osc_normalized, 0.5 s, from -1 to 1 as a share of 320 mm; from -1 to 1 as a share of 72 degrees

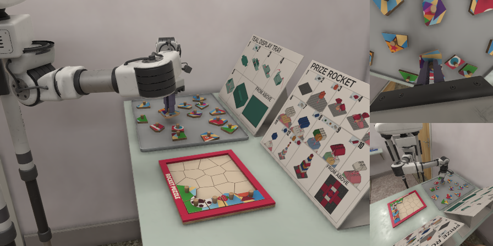R 636 181 59, 0 0 -100, 61 -79 0, 11. Base. Camera 472 -994 526, 17 90 -41, 98 -19 -2

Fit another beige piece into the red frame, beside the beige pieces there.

[0.020, -0.358, 0.031, 0.001, -0.002, -0.088, 1.00, 0.000, 0.000, 0.000]
